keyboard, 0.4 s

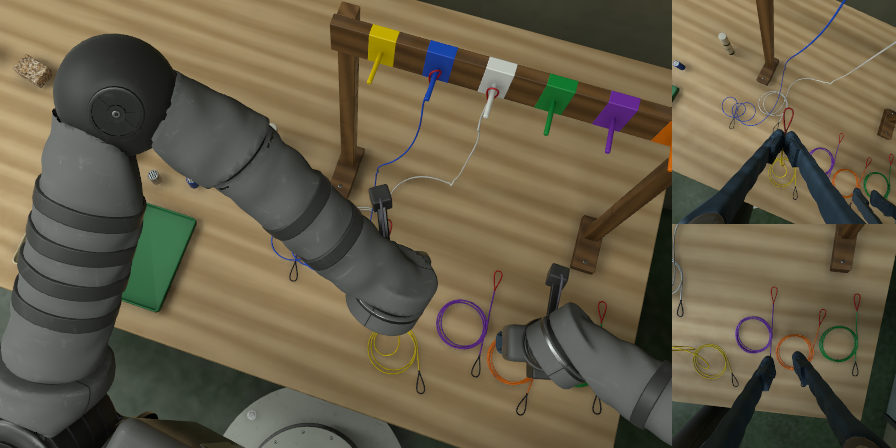R 257 1025 129, 1 99 14, 100 0 -6, 26. L 53 921 245, 3 92 40, 100 -1 -7, 1. Camera 1142, -2 95 30, 100 2 0

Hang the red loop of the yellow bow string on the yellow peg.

L> a16 r70 w33 i15 e6 l2 x1
